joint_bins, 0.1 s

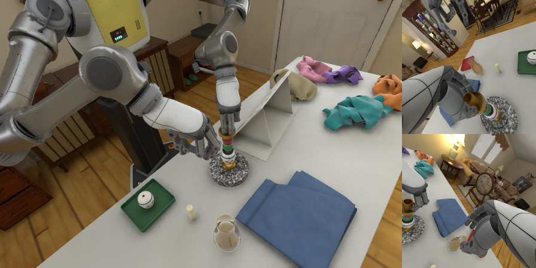R joints 34 61 -23 117 57 -78 30, 643 -336 1144, 0 0 -100, 96 30 0, 39, tips 14 23 134, 25 78 136, 7 78 136, -11 44 71. L joints 75 27 -84 100 50 -51 46, 612 -127 1033, 0 2 -100, -58 81 2, 33, tips 15 -26 134, 26 -75 135, 7 -75 135, -11 -44 64. Torso joints 865. Camera 848 -564 1492, -44 56 -70, 85 51 -12

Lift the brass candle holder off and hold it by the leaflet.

128 128 128 128 128 128 128 95 128 128 128 128 128 128 128 128 128 128 128 128 136 127 125 118 173 140 71 84 128 128 128 128 128 128 128 128 128 128 128 129 128
